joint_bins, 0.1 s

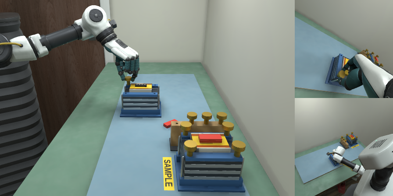R joints 3 25 101 -3 -79 49, 440 -429 121, 0 0 -100, 70 -71 0, 10, tips 16 28 124, 16 62 126, 7 45 70, -10 42 62, -21 40 56. Torso joints 449. Base. Camera 128 -1157 398, 43 80 -41, 88 -47 -1

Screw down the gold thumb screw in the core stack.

128 128 128 128 128 128 43 128 126 128 128 130 128 128 128 128 128 128 128 128 128 128 128 128 128 128
